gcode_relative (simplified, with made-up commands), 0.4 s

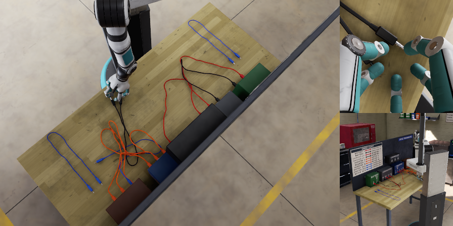R 369 -204 26, 7 -41 -91, -98 12 -13, 45, tips 0 -31 146, 29 -10 146, 18 24 147, -18 25 146, -25 -10 145. Base. Camera 952 -174 1351, -27 15 -95, 37 93 4

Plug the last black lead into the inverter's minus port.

G91 G1 X0.3 Y13.3 Z8.7 A0.0 B0.0 C0.0 S45.3
M100 (little) -3.7 0.8 0.6
